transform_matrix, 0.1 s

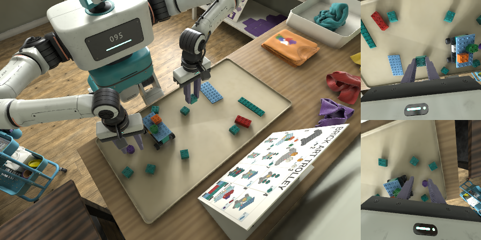R 444 -144 121, -1 0 -100, -35 -94 0, 48. L 393 153 135, 0 1 -100, 2 -100 -1, 30. Base. Camera 804 -149 761, -47 27 -84, 56 83 -5
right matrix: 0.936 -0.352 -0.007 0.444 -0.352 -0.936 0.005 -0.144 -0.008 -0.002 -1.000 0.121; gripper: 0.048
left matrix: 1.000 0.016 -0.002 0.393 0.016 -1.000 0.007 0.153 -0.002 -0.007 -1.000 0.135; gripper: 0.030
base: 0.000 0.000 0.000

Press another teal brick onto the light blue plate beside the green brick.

right matrix: 0.981 -0.192 -0.002 0.450 -0.192 -0.981 0.004 -0.160 -0.003 -0.003 -1.000 0.108
left matrix: 0.999 0.033 -0.001 0.379 0.033 -0.999 -0.002 0.103 -0.001 0.002 -1.000 0.143; gripper: 0.000
